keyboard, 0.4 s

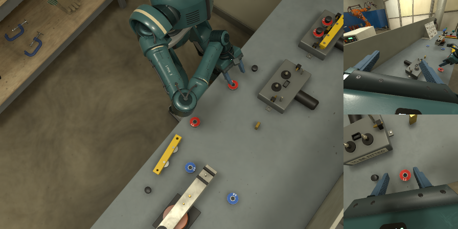R 128 1343 687, 34 88 -34, -73 1 -69, 66. L 435 1063 958, 8 16 -98, -94 34 -2, 110. Base. Camera 1438, -10 93 36, 99 11 0

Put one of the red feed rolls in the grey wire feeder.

R> a5 f43 w3 i2 e4 j3
